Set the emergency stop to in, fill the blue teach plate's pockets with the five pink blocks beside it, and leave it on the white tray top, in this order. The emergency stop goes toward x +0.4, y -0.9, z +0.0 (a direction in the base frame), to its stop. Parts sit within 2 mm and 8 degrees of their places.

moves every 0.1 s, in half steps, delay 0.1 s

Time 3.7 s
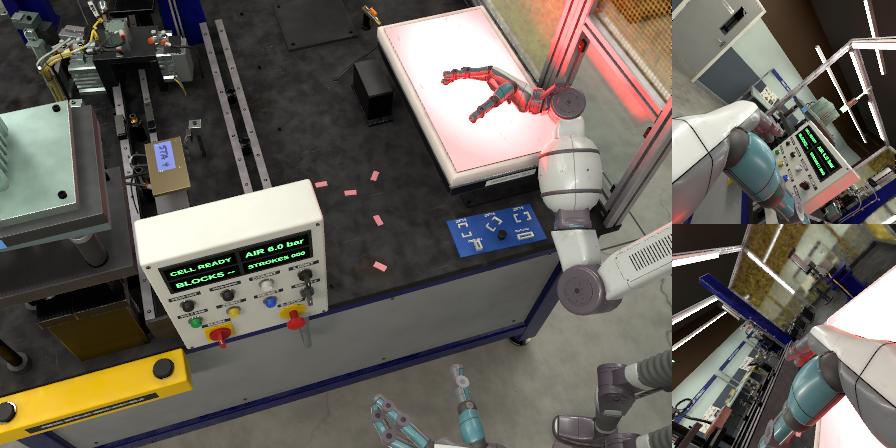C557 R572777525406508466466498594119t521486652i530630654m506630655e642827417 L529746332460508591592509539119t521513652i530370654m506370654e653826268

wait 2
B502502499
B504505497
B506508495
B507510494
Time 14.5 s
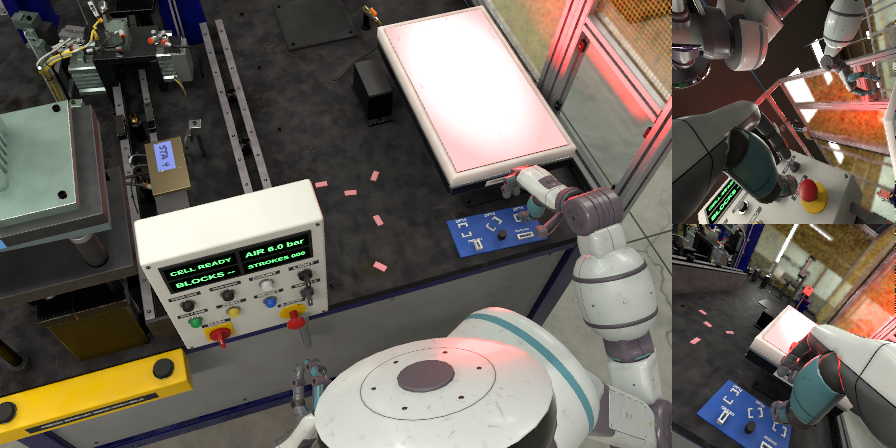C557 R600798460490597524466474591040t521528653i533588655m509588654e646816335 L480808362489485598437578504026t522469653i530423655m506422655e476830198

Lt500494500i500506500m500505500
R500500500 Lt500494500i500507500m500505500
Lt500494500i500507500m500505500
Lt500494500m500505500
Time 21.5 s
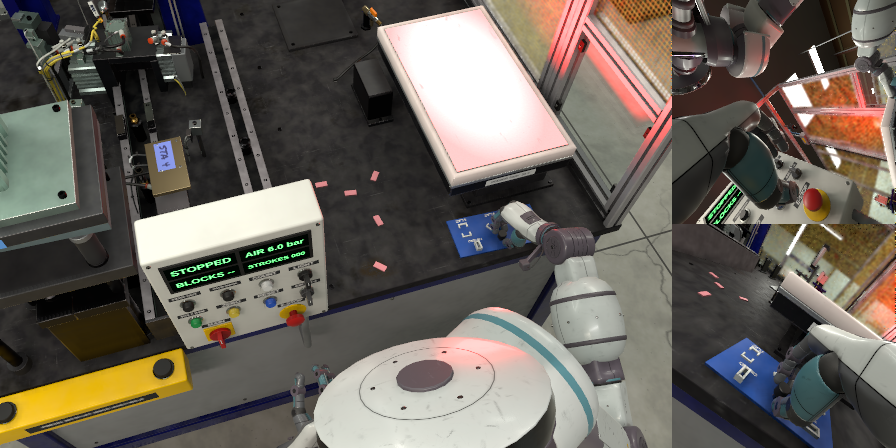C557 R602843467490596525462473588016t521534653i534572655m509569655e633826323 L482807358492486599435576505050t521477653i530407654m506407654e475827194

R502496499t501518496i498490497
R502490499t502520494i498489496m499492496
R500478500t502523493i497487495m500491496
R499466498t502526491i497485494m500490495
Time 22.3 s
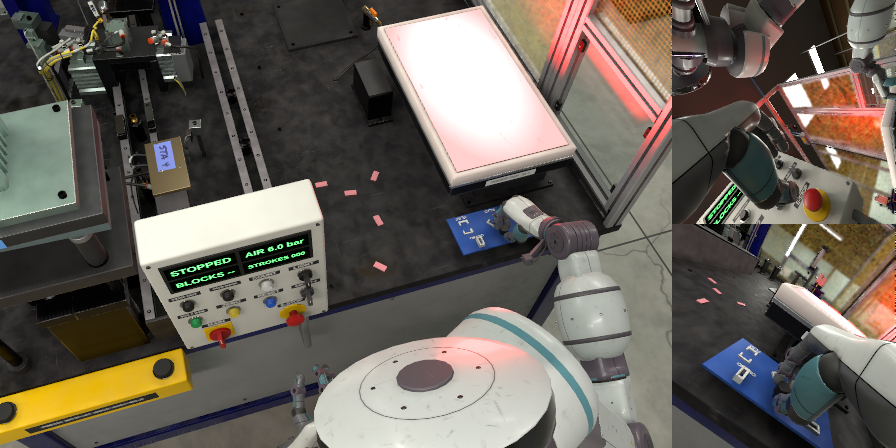C557 R602836467490596525462473588010t522538652i534571655m509567653e636824325 L482807358492486599435576505050t521477653i530407654m506407654e475827194

hold
hold
R499496498
hold
hold
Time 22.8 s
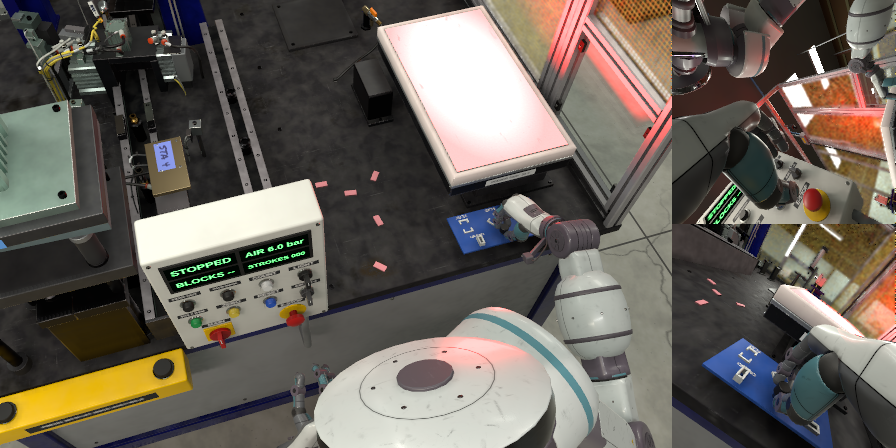C557 R602835467490596525462473589010t522539652i534571655m509567653e636824325 L482807358492486599435576505050t521477653i530407654m506407654e475827194

R491496492
R477496483
R451498466502498499500
R427500452e462522466
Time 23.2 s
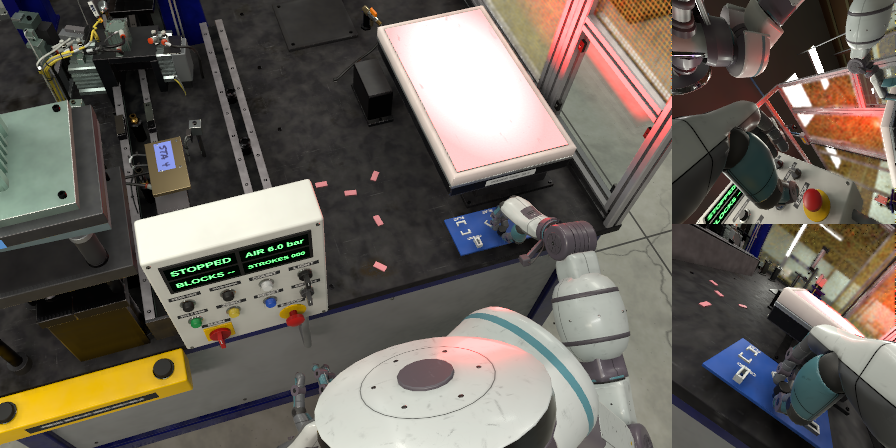C557 R599835465490596525462473589010t522539652i534571655m509567653e635824324 L482807358492486599435576505050t521477653i530407654m506407654e475827194

R412504442
R409510442501500502500
R424518451e467514459
R445524465501498502500e503492468
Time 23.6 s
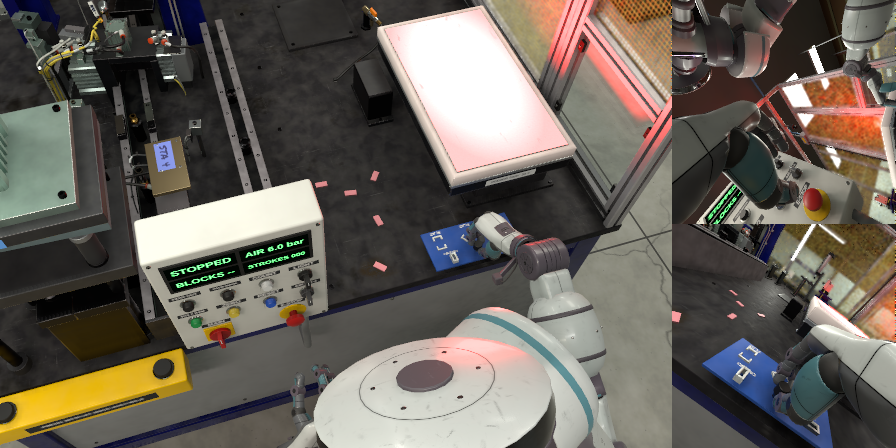C557 R582837454490596525461473588010t522539652i534571655m509567653e627829316 L482807358491486599435576505050t521477653i530407654m506407654e475827194

R471524482e516486479
R489522493e508492486
R498516497e498500492
R499510498e500500496
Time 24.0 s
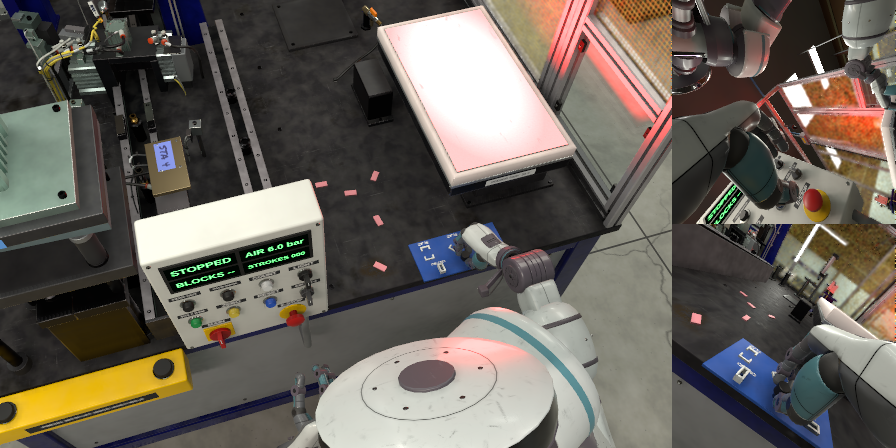C557 R576842451490596525461473588010t522539652i534571655m509567653e626828311 L482807358492486599435576505050t521477653i530407654m506407654e475827194

Re501500497
hold
hold
R500506500t503523493i497485494m499491496
Rt501508498i499495498m500497499
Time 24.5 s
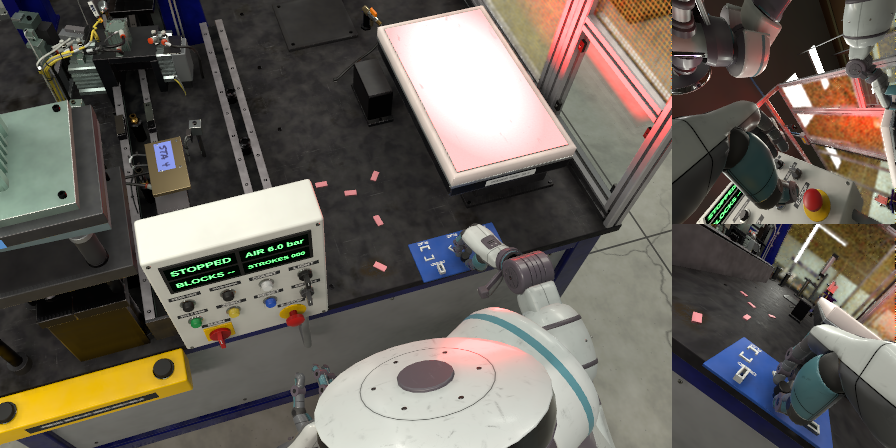C557 R576843451490596526461472588010t522538652i535571655m509566653e626828311 L482807358492486599435576505050t521477653i530407654m506407654e475827194

Rt500499500i500501500m500501500
hold
Rt500499500i499500500m500501500
Ri499500500m500501500
Rt500497500i500502500m500503500
Rt500493500i500509499m500510500
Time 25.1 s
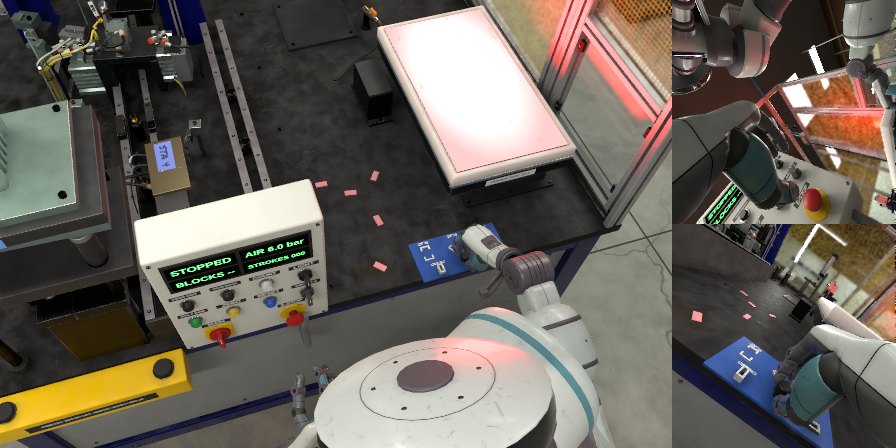C557 R576843451490596526461472588014t522536653i534574655m509568653e626828310 L482807358492486599435576505050t521477653i530407654m506407654e475827194

Rt500489500i500513499m500519500
Rt500485501m500519501
Rt500485501i499506500m500510501
Rt500486502
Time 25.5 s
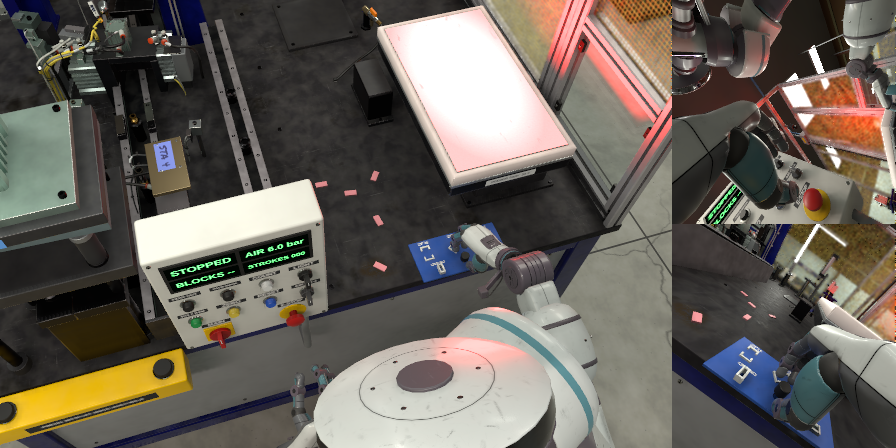C557 R576843451490596526461472588035t521531652i534586654m509587654e626828311 L482807358492486599435576505050t521477653i530407654m506407654e475827194

Rt500486501m500499500
R501500497t500487502
R501492497t500487501
R500476500t500496501
